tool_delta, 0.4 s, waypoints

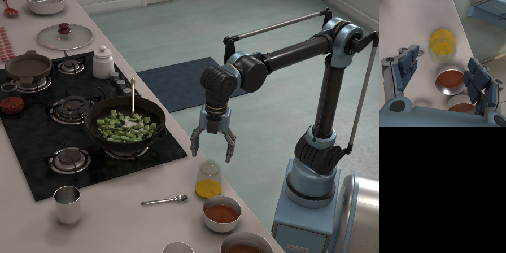R 122 1065 1304, 1 100 0, 98 -1 -21, 91. Camera 2144, 3 60 80, 100 -5 0

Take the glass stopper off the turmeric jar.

R501500507501500499497
